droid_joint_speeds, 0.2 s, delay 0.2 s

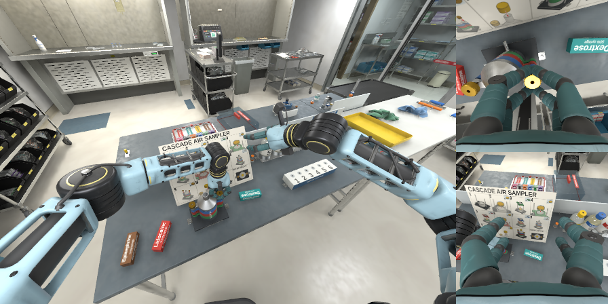R joints 55 62 -46 128 54 -63 126, 543 -160 381, 74 35 -57, 42 -91 0, 83, tips 19 -50 131, 19 49 131, -19 49 131, -19 -49 131. L joints 78 9 -96 72 81 -78 160, 496 -9 136, 0 0 -100, 9 -100 0, 0, tips 19 5 131, 19 -7 131, -19 -5 131, -19 7 130. Torso joints 841. Base. Camera 138 -10 697, 73 -7 -68, -10 -100 0

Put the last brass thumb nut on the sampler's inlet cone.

[0.00, 0.00, 0.00, 0.00, 0.00, 0.00, 0.00, 0.26, 0.000, 0.000, 0.000, 0.000, 0.000, 0.000, 0.000, 0.000, 0.000, 0.000, 0.000, 0.000, -0.01, -0.03, -0.01, -0.05, -0.01, 0.00, -0.01, 1.00, 0.000, 0.000, 0.000, 0.000, 0.000, 0.000, 0.000, 0.000, 0.000, 0.000, 0.000, 0.000, 0.000, 0.000, 0.000, 0.00]
